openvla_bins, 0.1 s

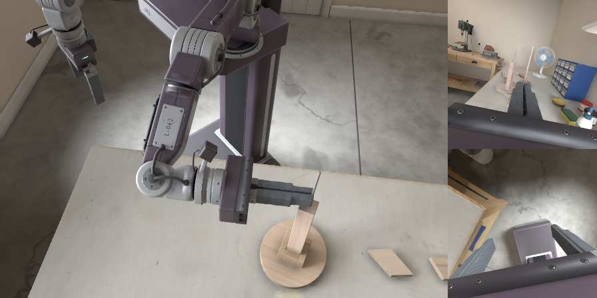R -349 -165 1081, 0 61 79, -60 -63 49, 110. L 141 83 722, 99 11 -8, -13 79 -60, 2. Camera 861, 0 -61 -79

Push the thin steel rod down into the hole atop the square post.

128 128 128 128 128 128 255 128 128 128 128 128 128 89
